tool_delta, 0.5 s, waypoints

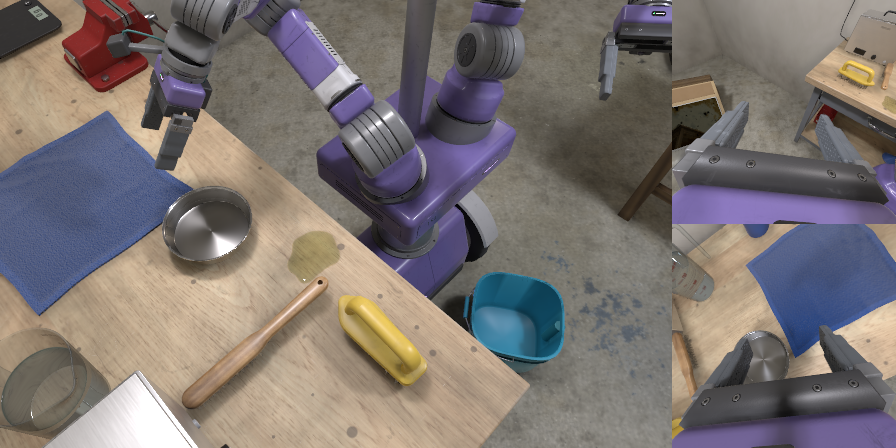R -298 586 544, -49 81 -31, -42 9 90, 94. L 430 541 572, -17 45 -88, -97 9 24, 94. Camera 1646, -3 84 55, 100 4 0

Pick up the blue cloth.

R509615585477501514500 L500500500
